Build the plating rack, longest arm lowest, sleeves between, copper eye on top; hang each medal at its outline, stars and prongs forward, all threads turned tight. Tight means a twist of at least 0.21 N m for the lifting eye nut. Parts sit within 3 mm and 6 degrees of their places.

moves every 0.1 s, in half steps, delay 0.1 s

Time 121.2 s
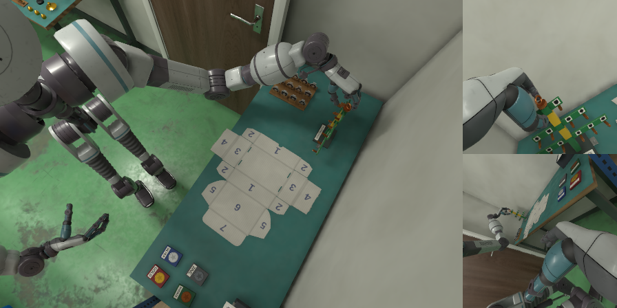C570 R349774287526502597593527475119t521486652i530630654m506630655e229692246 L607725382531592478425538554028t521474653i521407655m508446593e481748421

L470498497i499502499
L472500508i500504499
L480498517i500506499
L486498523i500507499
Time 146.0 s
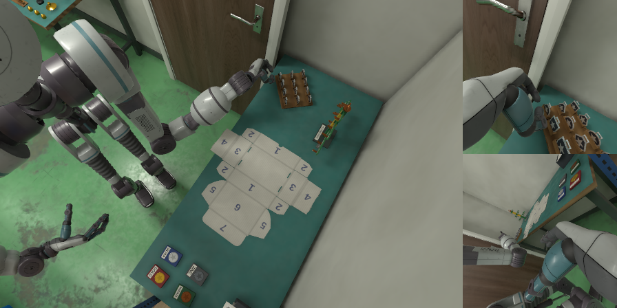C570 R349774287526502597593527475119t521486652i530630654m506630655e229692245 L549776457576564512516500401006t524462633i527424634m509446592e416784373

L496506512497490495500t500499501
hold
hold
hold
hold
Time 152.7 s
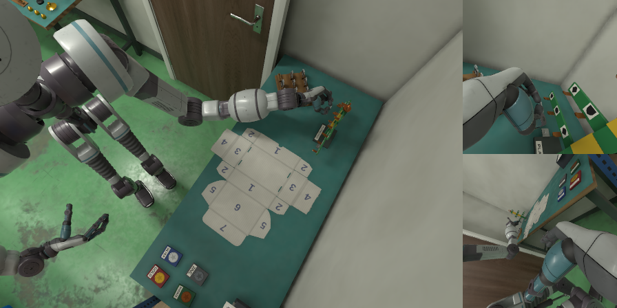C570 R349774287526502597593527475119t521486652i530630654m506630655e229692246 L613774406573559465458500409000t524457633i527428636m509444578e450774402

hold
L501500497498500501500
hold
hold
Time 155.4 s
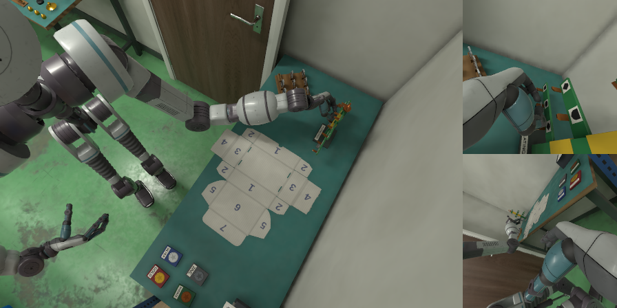C570 R349774287526502597593527475119t521486652i530630654m506630655e229692245 L619777400568559458463478410003t524459633i527425636m509446591e459770394

hold
hold
L490494506
L479486515t500502500i499499500
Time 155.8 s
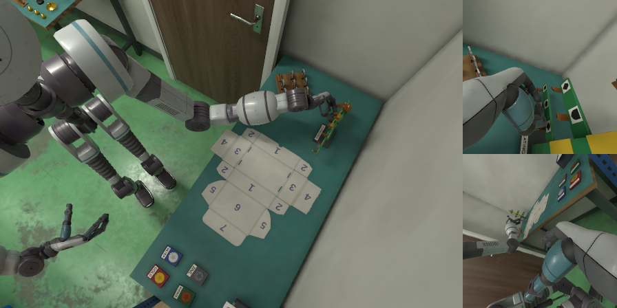C570 R349774287526502597593527475119t521486652i530630654m506630655e229692245 L618776400568559458463478410003t524459633i527425636m509446592e459770394

L458480531i499498500
L439480545499500498500e450524533
L424486556497498495500e432530538
L416492566499494494500e423530531
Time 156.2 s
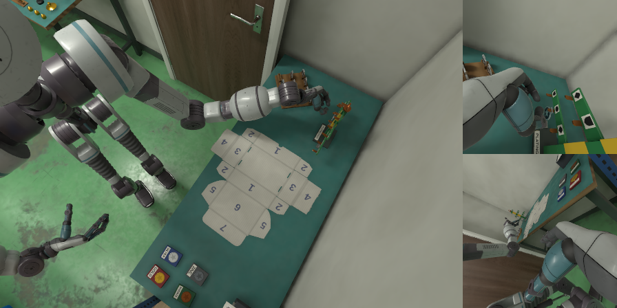C570 R349774287526502597593527475119t521486652i530630654m506630655e229692245 L608773407569558458463479410006t524460633i526423636m509446592e453773397

L411500565502486496500e422530511
L410504560507478500500e427528489
L410508556511470503500e433524468
L412508555514464503500e440520457
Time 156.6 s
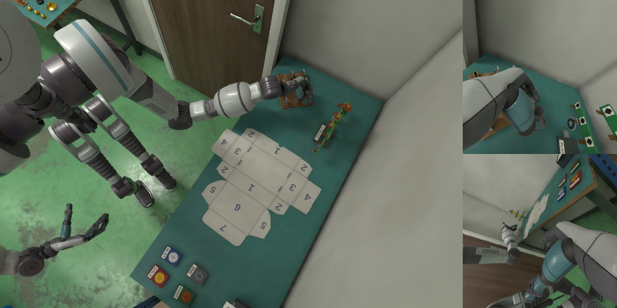C570 R349774287526502597593527475119t521486652i530630654m506630655e229692246 L590772421575558468473482405006t524460633i526423636m509446593e437780400

L412510555515460505500e446516451
L410510556513460506500e450514453
L409510554512464504500e449512459
L411512553514468503500e447510467
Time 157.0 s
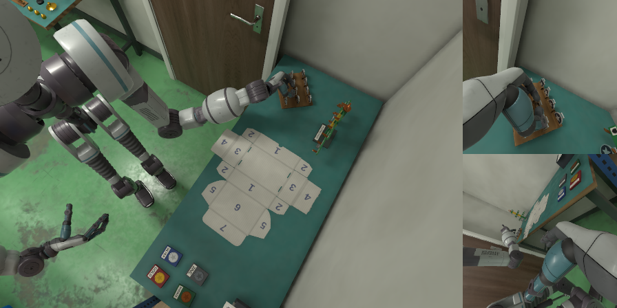C570 R349774287526502597593527475119t521486652i530630654m506630655e229692246 L571774434578562494500490400006t524460633i526423636m509446593e424783391

L417512549510472501500e447508476
L426510544507478500500e450506484
L445508532504486500500e461504491
L467504518504492500500e475502494
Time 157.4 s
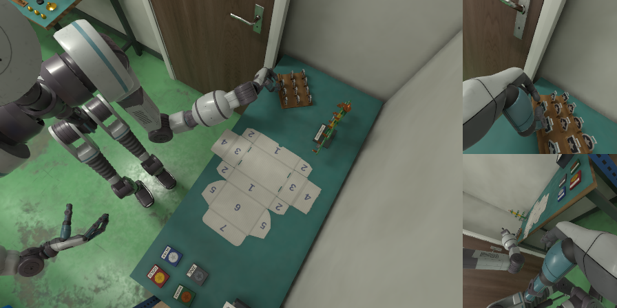C570 R349774287526502597593527475119t521486652i530630654m506630655e229692245 L554776444578562512518496402006t524460633i526423636m509446593e413785386

L485504509
hold
L500502500500498500500
L502500499
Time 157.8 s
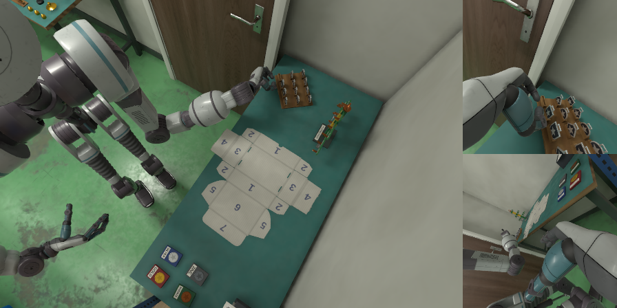C570 R349774287526502597593527475119t521486652i530630654m506630655e229692245 L550777446577562514520498402006t524460633i526423636m509446593e409786386

hold
hold
hold
L509506504
L520510506497500499500
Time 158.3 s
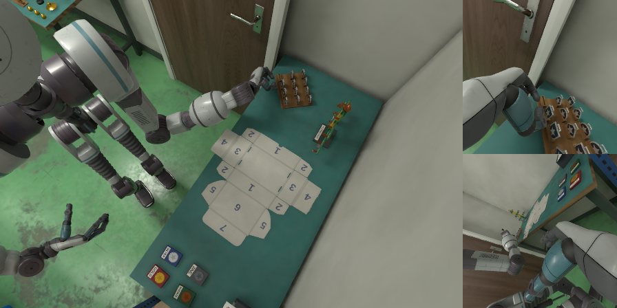C570 R349774287526502597593527475119t521486652i530630654m506630655e229692245 L551777446577562515521498402006t524460633i526423636m509446593e409785385

L534516509496500500500
L541520512496500500500
L540518511
L533514508497500499500e526496512
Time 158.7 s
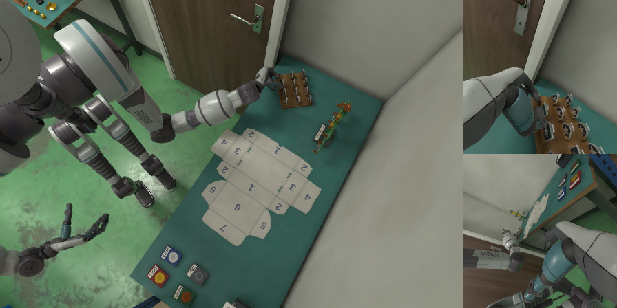C570 R349774287526502597593527475119t521486652i530630654m506630655e229692245 L558780448577562513521495402006t524460633i526423636m509446593e415785386

L525510503
L518508503
L510504501
hold
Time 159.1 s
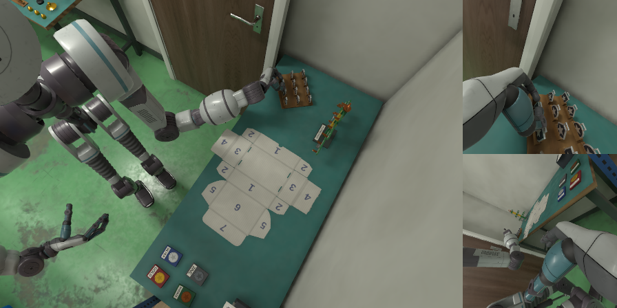C570 R349774287526502597593527475119t521486652i530630654m506630655e229692246 L563782449577562513521494402006t524460633i526423636m509446593e420784388

hold
Lt500496500i501504500
Lt500494500i501506500
hold
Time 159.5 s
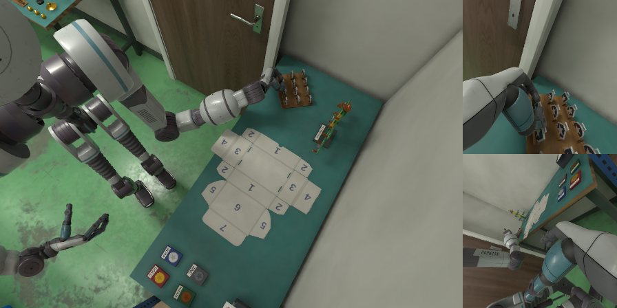C570 R349774287526502597593527475119t521486652i530630654m506630655e229692246 L563782449577562513521494402003t524459633i527425636m509446593e420784388

Li500506500
Lt500500499i500502498
Lt501498498i501504497m500500498
Lt501495496i501505496m500501496
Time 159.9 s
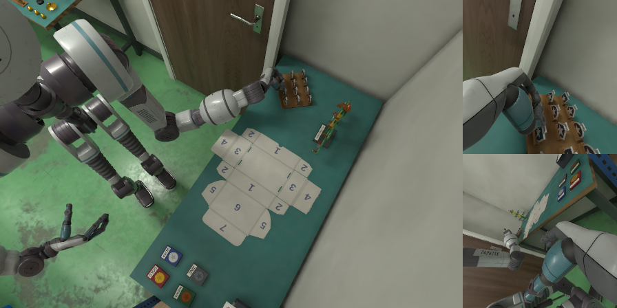C570 R349774287526502597593527475119t521486652i530630654m506630655e229692246 L563782449577562513521494402001t524458634i527428636m509446592e420784388

hold
Lt501494497i501505498m500500496
Lm500500496
Lm500500496
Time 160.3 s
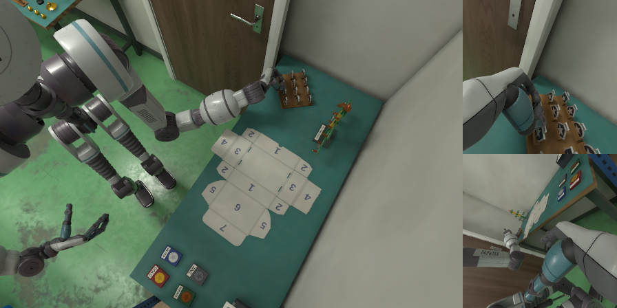C570 R349774287526502597593527475119t521486652i530630654m506630655e229692246 L563782449577562513521494402000t524458633i527428635m509446588e420784388

Lm500500496
hold
Lt500497499i500503499m500500499
Lt500501500i500501500m500500502
Li500499500
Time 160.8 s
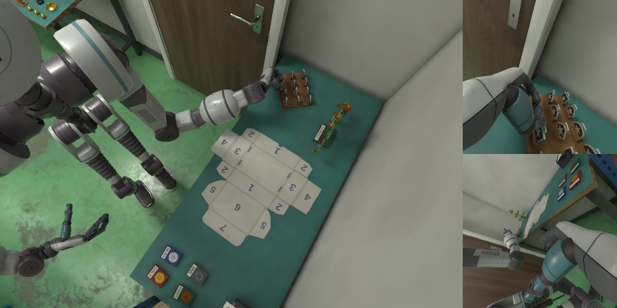C570 R349774287526502597593527475119t521486652i530630654m506630655e229692246 L563782449577562513521494402000t524458633i527428635m509446583e420784388

Lt500501500
Lt500502500i500498500
Lt500503500i499495500m500500503
Lt500502500m500500505
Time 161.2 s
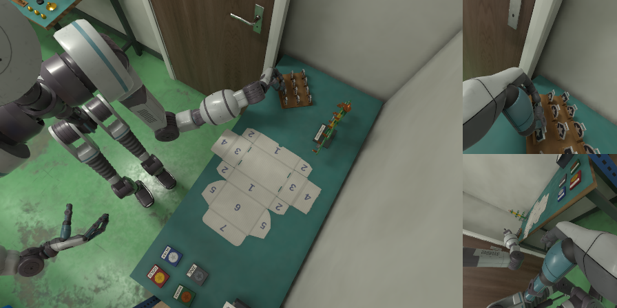C570 R349774287526502597593527475119t521486652i530630654m506630655e229692246 L563782449577562513521494402003t524459633i527427635m509446585e420784388

Lm500500506
hold
Lm500499503
L497498499
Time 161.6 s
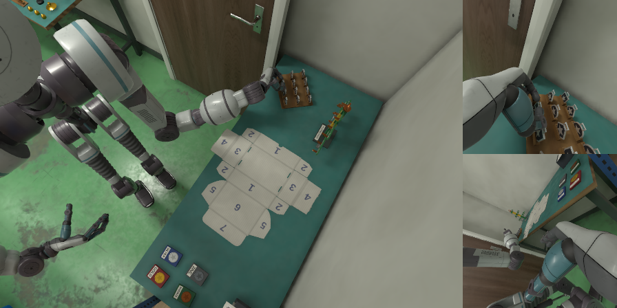C570 R349774287526502597593527475119t521486652i530630654m506630655e229692246 L563782449577562513521494402006t524461633i526422636m509446591e420784388

L490494499
L477490498
L466486495503500501500
L460484492
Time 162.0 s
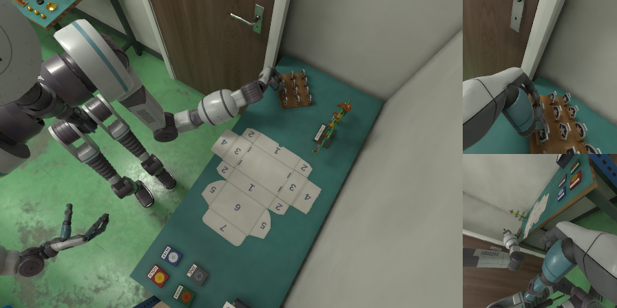C570 R349774287526502597593527475119t521486652i530630654m506630655e229692246 L560781449577562513521494402007t524461633i526422636m509445593e418784387

L455482488503500501500
L460482489504500500500e465504496
L471488492e474502500
L486494497503500501500
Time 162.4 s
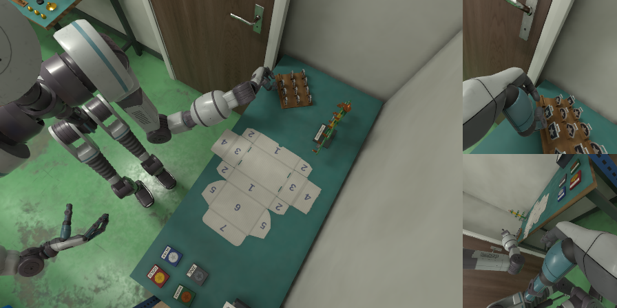C570 R349774287526502597593527475119t521486652i530630654m506630655e229692246 L551777447577562514521497402007t524461633i526422636m509445593e411785386

L494498499
hold
L500500500
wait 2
L511504503
L524510504
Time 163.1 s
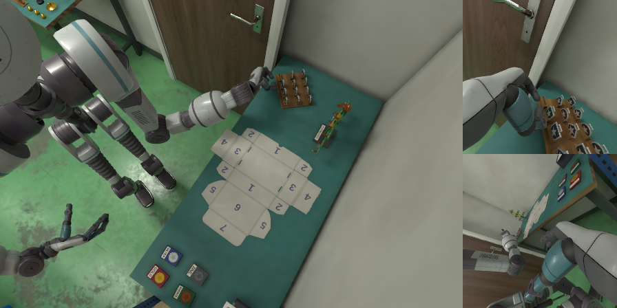C570 R349774287526502597593527475119t521486652i530630654m506630655e229692246 L550777446577562515521498402007t524461633i526422636m509445593e409785386

L536516508
L544520510
L541518510
L534514505497500499500
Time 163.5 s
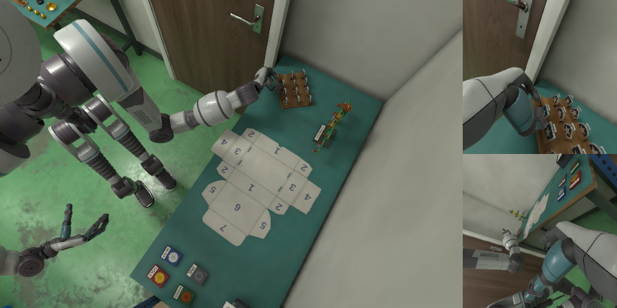C570 R349774287526502597593527475119t521486652i530630654m506630655e229692246 L557780448577562515521498402007t524461633i526422636m509445593e415785386

L525510503e519498512
L520508502e512498511
Le506498506
hold
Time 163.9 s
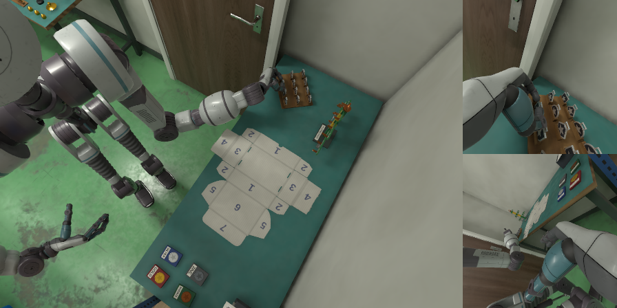C570 R349774287526502597593527475119t521486652i530630654m506630655e229692245 L563782449577562514521497402007t524461633i526422636m509445593e419784388

hold
Lt500496500i500504500
L500500500t500495500i501505500
Li501505500
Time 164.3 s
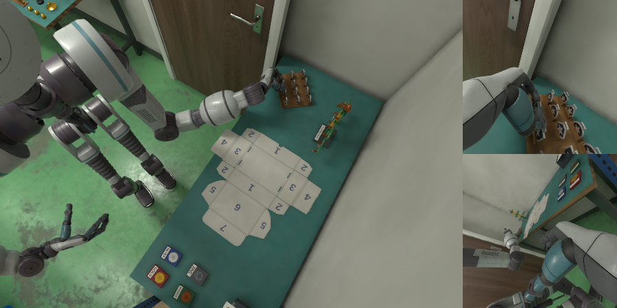C570 R349774287526502597593527475119t521486652i530630654m506630655e229692246 L563782449577562514521497402004t524459633i526424636m509445593e420784388

Lt500497500i501505500
Lt500501500i500501500
Lt500499498i500502498m500500499
Lt501497497i501504497m500501496
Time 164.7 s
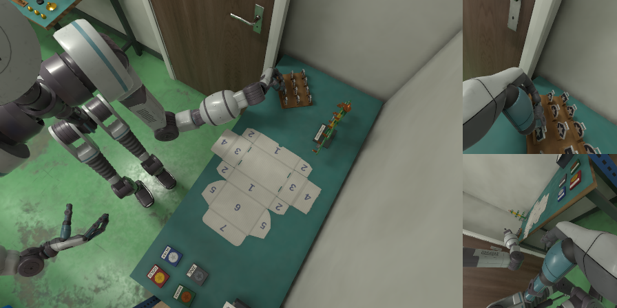C570 R349774287526502597593527475119t521486652i530630654m506630655e229692246 L563782449577562514521497402001t524458634i527427636m509445593e420784388

Lt501495497i501505497
Lt501495498m500500496
Lm500500496
Lm500500496
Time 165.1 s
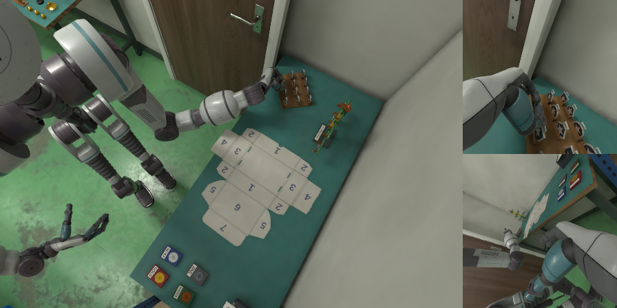C570 R349774287526502597593527475119t521486652i530630654m506630655e229692246 L563782449577562514521497402001t524458633i527428635m509446588e420784388

Lt501494498m500500496
hold
L500496500m500500496
L500486500
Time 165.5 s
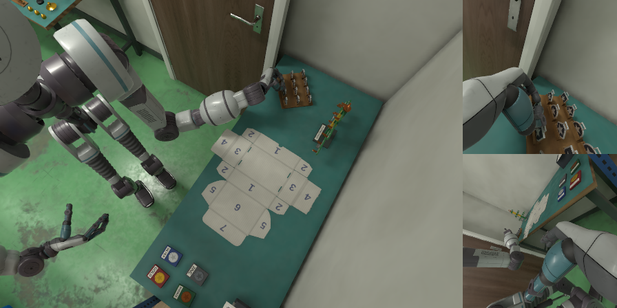C570 R349774287526502597593527475119t521486652i530630654m506630655e229692246 L563782449577562514521497402001t524458633i527428635m509446584e420784388

L502468499500502500500m500500496
L503448501498504501500
L508430497491508501500m500499498
L515412493482516502500e548490524
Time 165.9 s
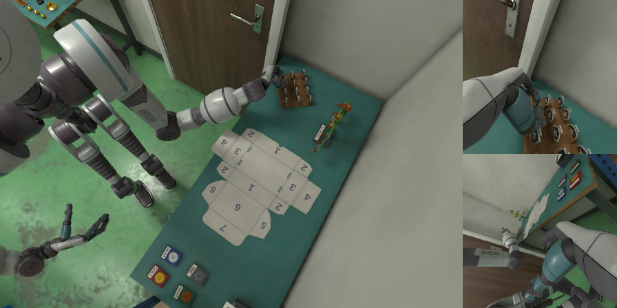C570 R349774287526502597593527475119t521486652i530630654m506630655e229692246 L564774449577562512519496402000t524457633i527428635m509446579e422784389

L523400488476522503500e564486535
L526394489473526505500e581478539
L529392487470530505500e593468536
L533392482471530506500e605458533
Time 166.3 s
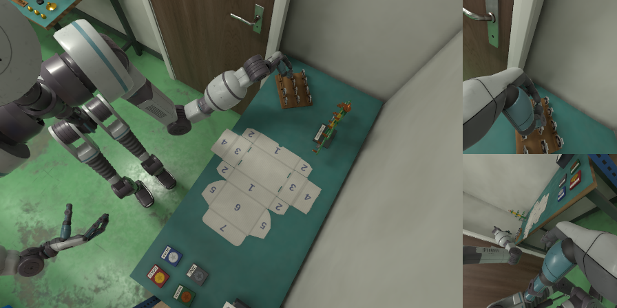C570 R349774287526502597593527475119t521486652i530630654m506630655e229692245 L568753445576564489503479402001t524457633i527428635m509445579e434781394

L539398476474528511500e617446533
L550410467476528518500e626434532
L559430459481526526500
L566456447491522534500
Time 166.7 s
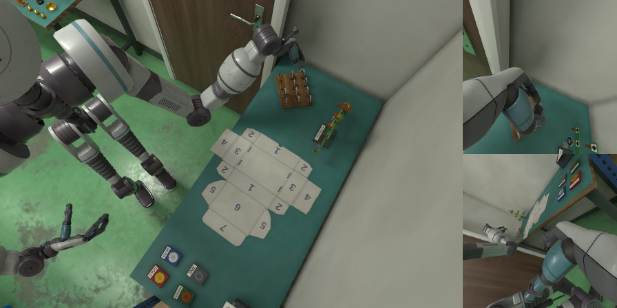C570 R349774287526502597593527475119t521486652i530630654m506630655e229692246 L577733438565566462487460409001t524457633i527428635m509445579e458770401

L570482438501518539500
L572508430509512541500
L559526428517506534500e556448510
L537538430521502522500
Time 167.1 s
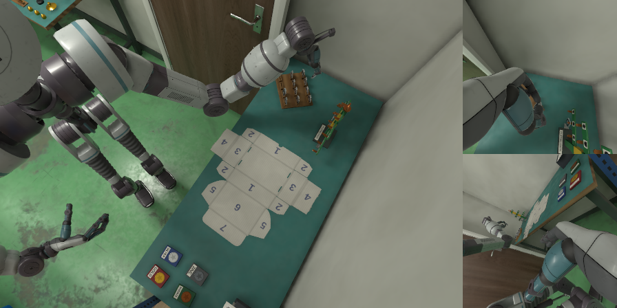C570 R349774287526502597593527475119t521486652i530630654m506630655e229692246 L592733423537583459490460409000t524457633i527428635m509445579e482752406

L508546436524498504500
L479552443525492487500
L460558443524490474500
L454564437522494463500e386588486
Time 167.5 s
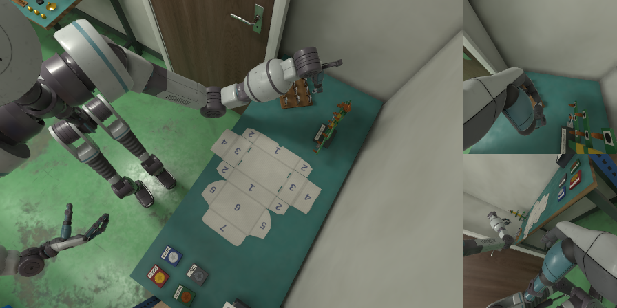C570 R349774287526502597593527475119t521486652i530630654m506630655e229692246 L591743412540588474493475403000t524457633i527428635m509445579e477756404

L461570425517500459500e377582492
L476572416512508462500
L493568410507516465500
L507568409503522470500
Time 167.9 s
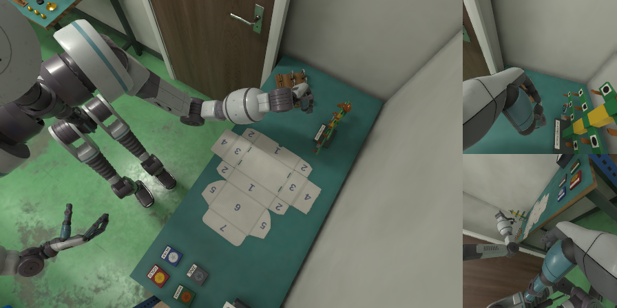C570 R349774287525502597593526475119t521486652i530630654m506630655e229692245 L585756396562576483486490402000t524457633i527428635m509445579e454772401

L513564412500524474500e438524503
L517560414499524475500e451518509
L516554424498524478500
L512546436498520482500
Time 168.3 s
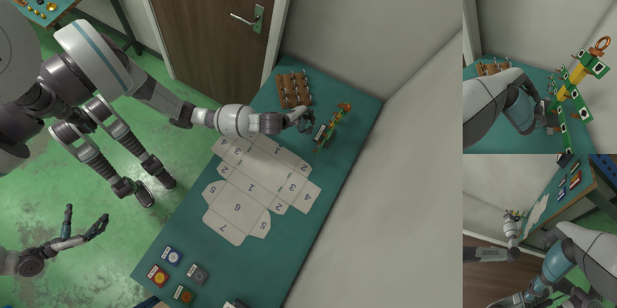C570 R349774287526502597593527475119t521486652i530630654m506630655e229692246 L589769377571564473468495405000t524457633i527428635m509445579e441778400

L511530453499514487500
L507520470499510491500
L503510486
L501504494
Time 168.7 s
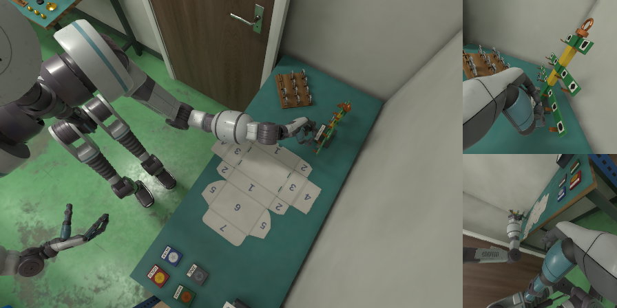C570 R349774287526502597593527475119t521486652i530630654m506630655e229692245 L591775368574558466459498409000t524457633i527428635m509445579e437779400

L502500499499502498500
hold
hold
hold
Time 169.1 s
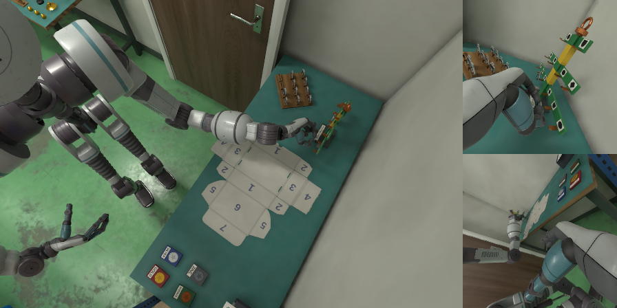C570 R349774287526502597593527475119t521486652i530630654m506630655e229692245 L591775368574558465458498409000t524457633i527428635m509445579e436780400

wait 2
L502500499495496503500
L507502496491494508500
L513504490484492512500e524494474
L516504488481492514500
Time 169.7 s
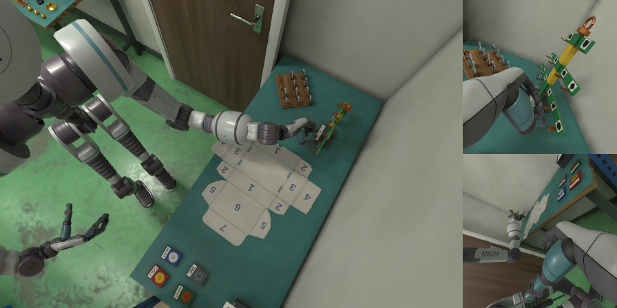C570 R349774287526502597593527475119t521486652i530630654m506630655e229692246 L591775367573558464460494408000t524457633i527428635m509445579e437779398

L516502488482494513500
L515502491487498510500
L514504492
L510502494497500502500t500496498i500504499
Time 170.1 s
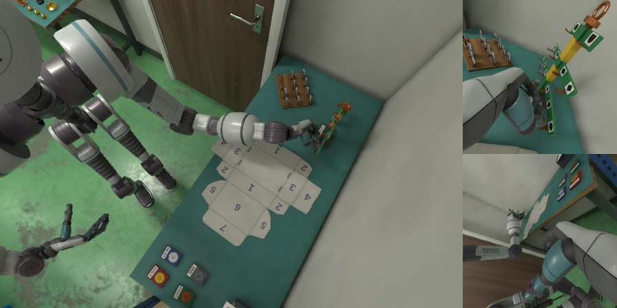C570 R349774287526502597593527475119t521486652i530630654m506630655e229692245 L595776365569560460465479409000t524457633i527428635m509445579e443778392

L505502497t500499499i500501499
Lt500501500i500499500
hold
Lt500502500i500498500
